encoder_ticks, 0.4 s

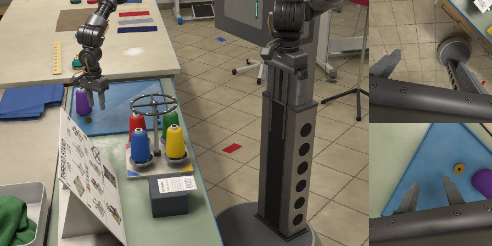R joints 87 32 -127 73 -53 8 -69, 578 -349 109, 0 0 -100, 40 -92 0, 48. L joints -14 124 11 125 -65 24 138, 367 478 412, 0 0 -100, 0 -100 0, 110. Torso joints 898. Base. Camera 1231 1393 984, -46 -76 -47, -85 53 -3
3041,2407,608,2879,1449,2143,1266,48,1888,3462,2177,3471,1304,2316,3618,110,898,0,0,2048

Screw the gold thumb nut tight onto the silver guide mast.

2955,2407,613,2685,1484,2207,958,48,1889,3462,2176,3471,1303,2317,3618,110,897,0,0,2048
